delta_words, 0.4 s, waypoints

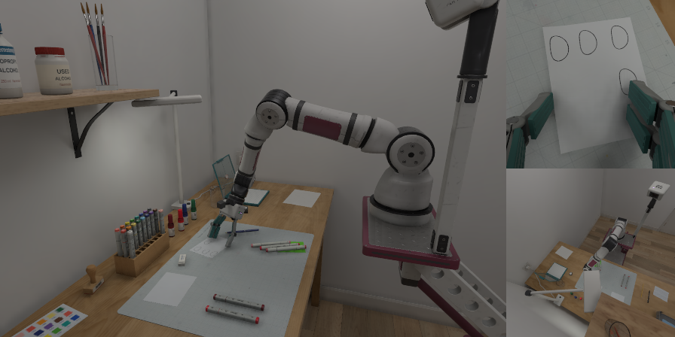R -124 611 1090, -37 87 -32, -74 -6 67, 76. Camera 1384, 0 29 96, 100 0 0

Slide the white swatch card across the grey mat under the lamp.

R left 2 down 1 away 4 tipaway 0 close 1
